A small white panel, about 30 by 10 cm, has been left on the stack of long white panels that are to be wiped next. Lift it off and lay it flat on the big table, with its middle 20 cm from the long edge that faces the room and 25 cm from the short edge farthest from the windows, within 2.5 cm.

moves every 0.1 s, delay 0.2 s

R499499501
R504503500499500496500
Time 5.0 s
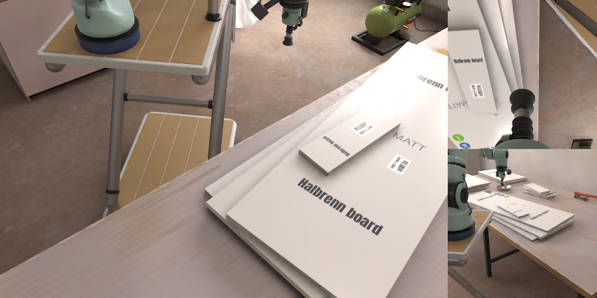C547 R537617441502600501426501567040e473506473

R512510498497500490500
R517516496496500486500
R519518495496500484500
R519517495496499482500
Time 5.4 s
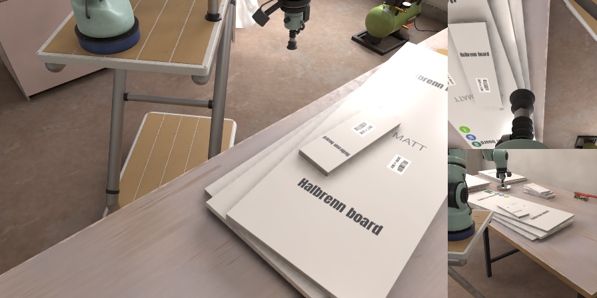C547 R541620440512599498426510567040e474506473

R518517496496499481500
R519517496495500481500
R519518495495500481500
R519518496496500481500
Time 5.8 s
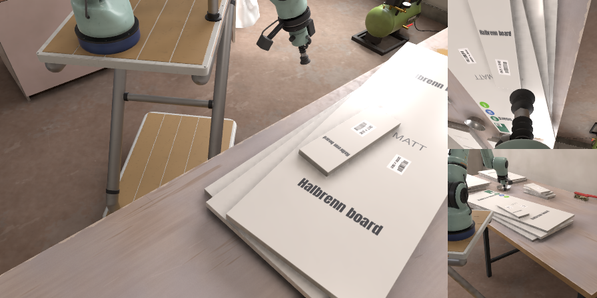C547 R551629437541591491433536565040e480511471

R518518495496500480500
R519518495495500480500
R519518496495499481500
R518519497496499484500e522526485
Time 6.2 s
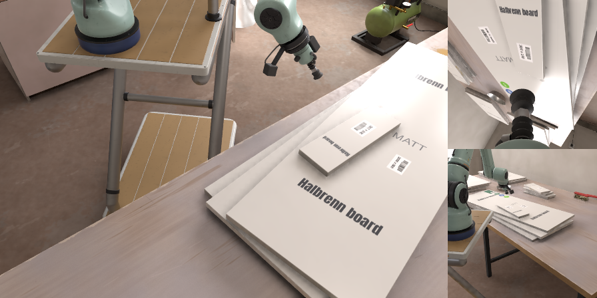C547 R560638435565574486447558561040e488519464

R517519495498500488500e521527489
R518519496499500496500
R518519496501500505500
R517519497502499512500
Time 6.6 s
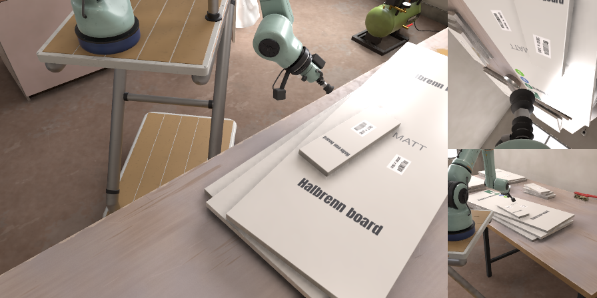C547 R568647433576562484457568559040e497530459

R516520496503499517500
R517520496504500518500
R516520496504500519500
R515520496503500519500
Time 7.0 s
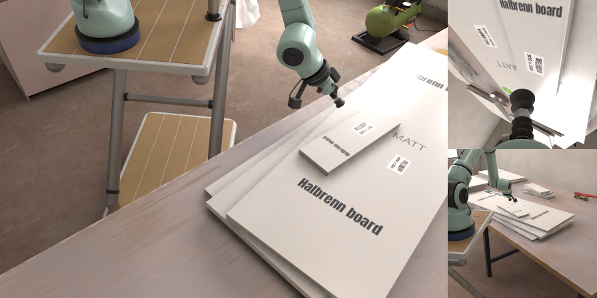C547 R576656431560579488442554561040e503537461

R515521497503500518500
R513520497503499516500
R510517498503499515500
R506511499502500511500
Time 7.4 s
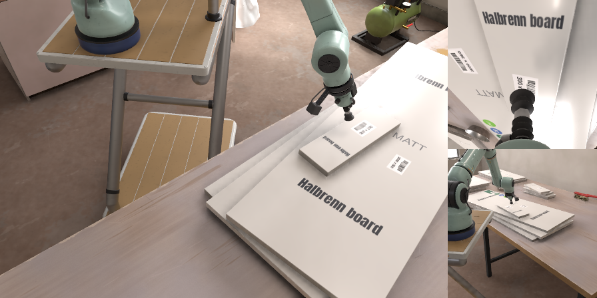C547 R582665429539592492431535563040e509546463

hold
hold
hold
hold
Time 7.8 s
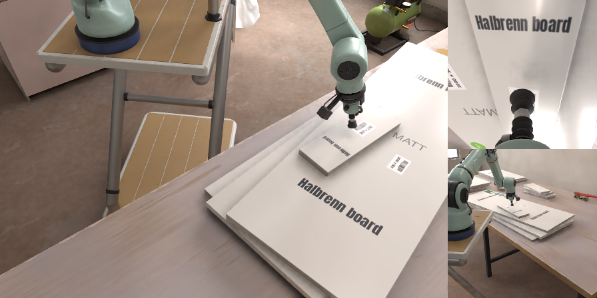C547 R585669428527596494427524564040e513555462

hold
R499498502
hold
R499498501
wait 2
R502507500502500508460
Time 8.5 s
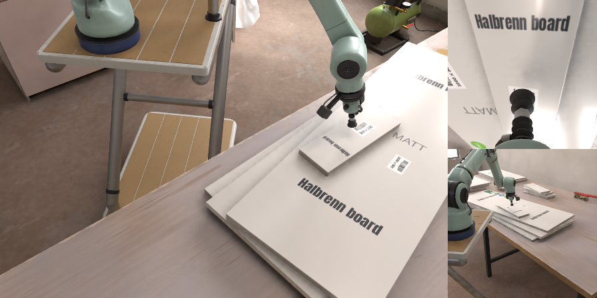C547 R585669428527596494427524564040e513554462

R505515500503500515500e509530491
R504518499503500517500e510537491
R501517500503500516500
R499513500502500510500
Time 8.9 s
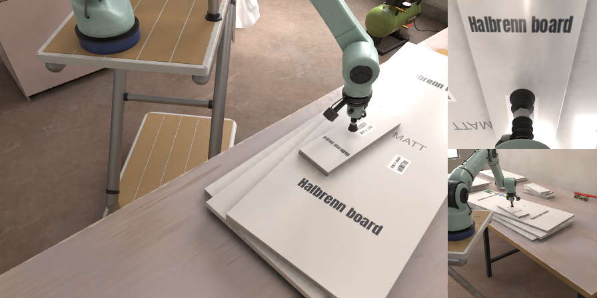C547 R586675428509600498424508564000e516565460

R499507501
R499503500
hold
hold
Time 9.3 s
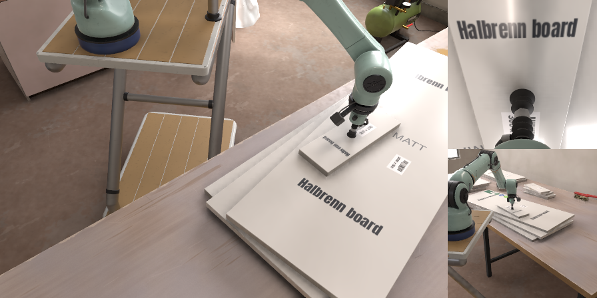C547 R586678428500600500423500564000e518572459

R498495500
R497486499
R493476495
R488470491
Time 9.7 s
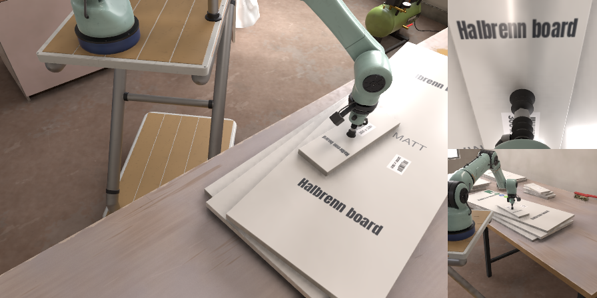C547 R586676428500600500423500564000e517570459

R483475489
R482483488
R488490492
hold
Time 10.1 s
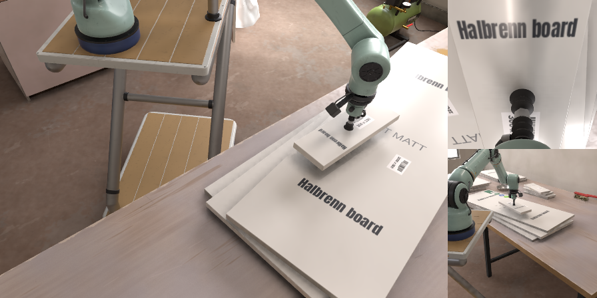C547 R579666423501600500423500564000e513559457

R500498501
hold
hold
hold
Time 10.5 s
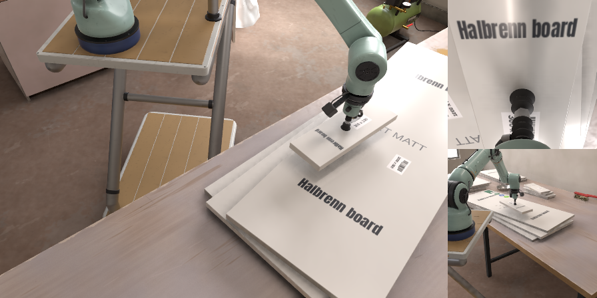C547 R578666422500600500423500564000e512558456

hold
R501498501
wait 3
R490498494
R479498486
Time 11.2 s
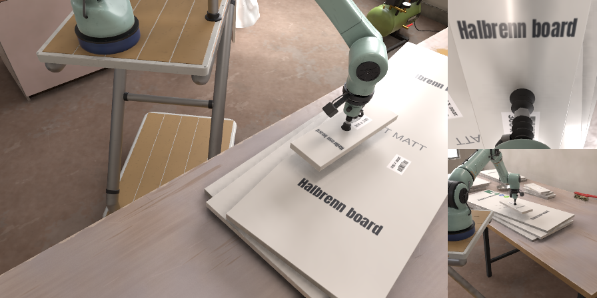C547 R579666422500600500423500564000e513558456

R470498478
R463498473
R459498471
R458498470
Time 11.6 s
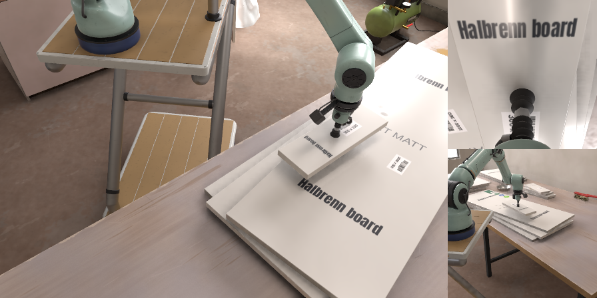C547 R566666413501600500423500564000e508552450

R458498469
R458498469
R457498470
R458498470
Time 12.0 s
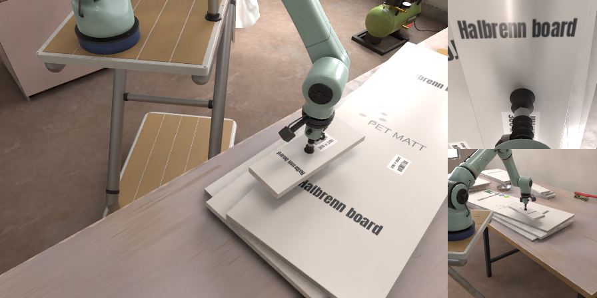C547 R547666399500600500423500564000e500546441

R457498470
R457498470500501501500
R458498469e476495475
R458498469
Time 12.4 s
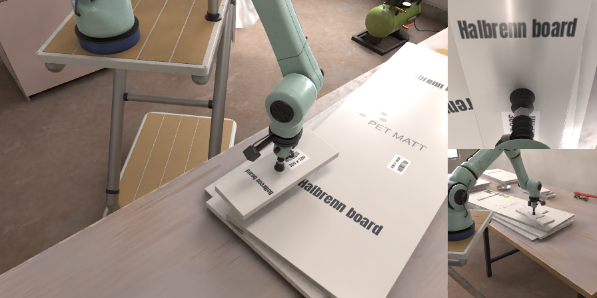C547 R528666385500600500424500565000e491543431

R458498470
R458498470
R457498470
R457498470
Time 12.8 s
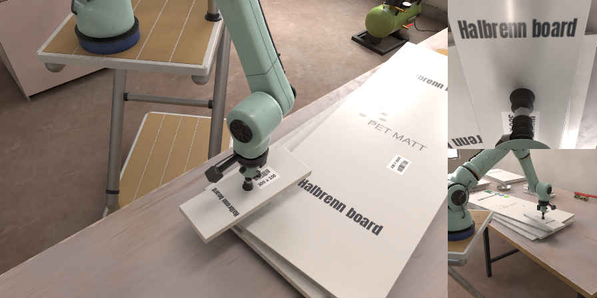C547 R509666371500600500424500565000e480541420

R458498470
R458498469
R458499470
R458500470
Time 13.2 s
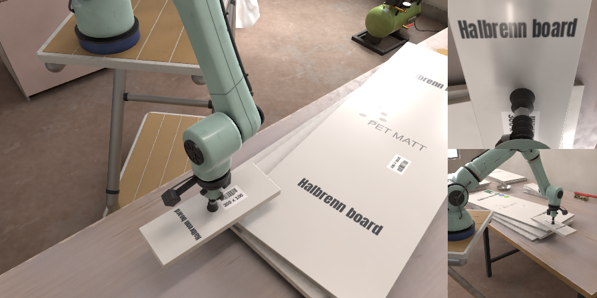C547 R490666357500600500424500565000e468542411

R459503470
R459506471
R460511471
R462517472
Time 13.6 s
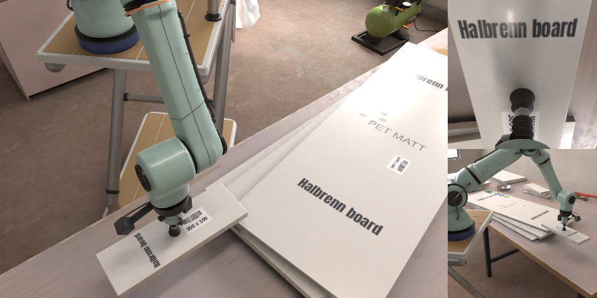C547 R471668343500600500424500565000e456546402

R467524477
R475528483
R484529489
R491527494e492524489
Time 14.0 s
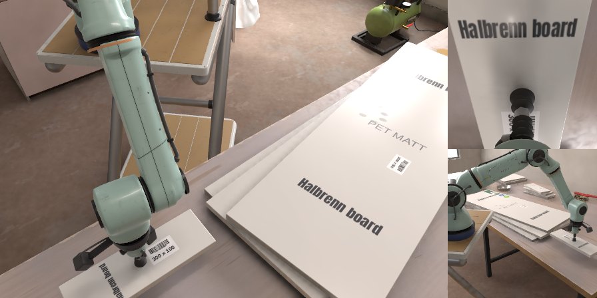C547 R457679333500600500424500565000e447558393

R496521498e495519492
R498515500
R500510500
R500507501
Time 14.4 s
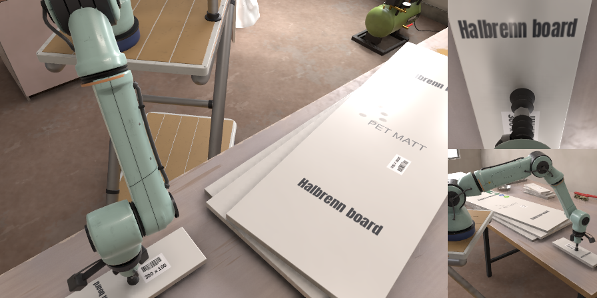C547 R454689331500600500424500565000e445566390

R500502501
hold
hold
R500503501500500500530
hold
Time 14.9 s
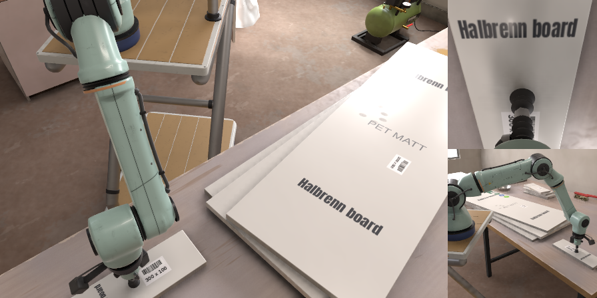C547 R454691331500600500424500565000e446568389

hold
hold
hold
hold
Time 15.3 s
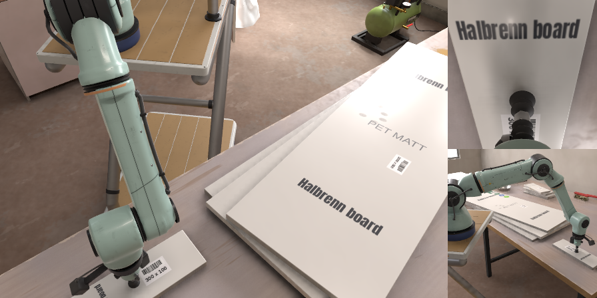C547 R454692331500600500424500565040e446569389

R500494502498500499500
R500486502496500498500
R500476501492500496500
R500467501488500495500
R500462502485500494500
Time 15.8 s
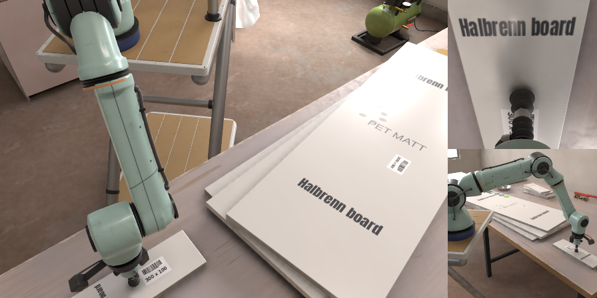C547 R454690331501600497424503565040e446565390

R499461503483500493500
R499461504482500493500
R500462504483500493500
R499462505483500493500
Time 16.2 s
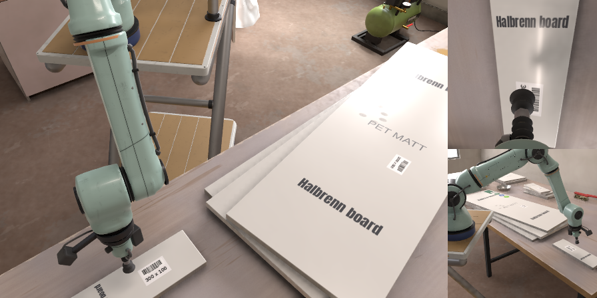C547 R454672332512595472426527561040e446544399

R498462505482500492500
R499462506482500492500
R499463506483500493500
R499468506484500494500e493482513
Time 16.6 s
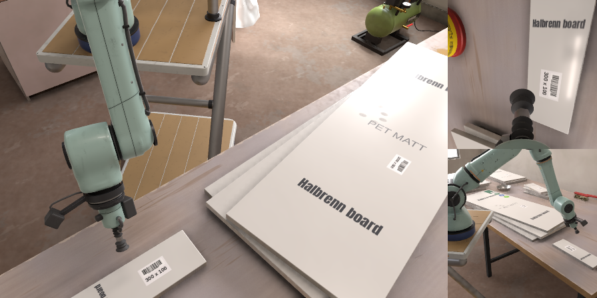C547 R453655333522582447430551550040e442531407

R499476505486500494500e495489508
R499484504489500495500
hold
hold
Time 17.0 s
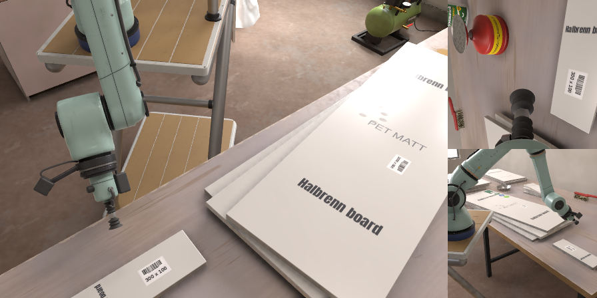C547 R453644335528567432435566538040e440526410

hold
hold
hold
hold
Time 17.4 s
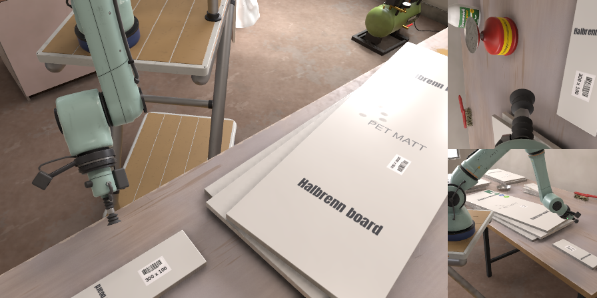C547 R453642336530564429436569535040e439525411

hold
hold
hold
hold
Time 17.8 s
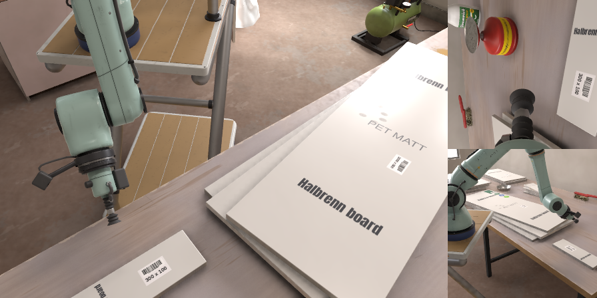C547 R453642336530564429436569535040e439525411

hold
hold
hold
hold
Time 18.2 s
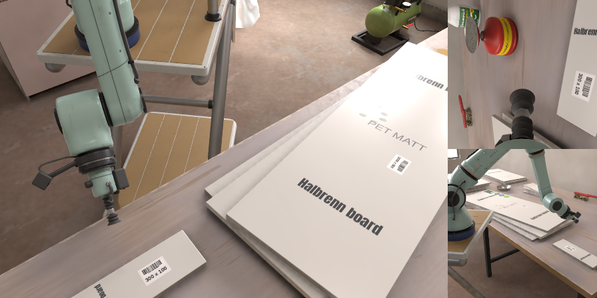C547 R453642336530564429436569535040e439525411

done
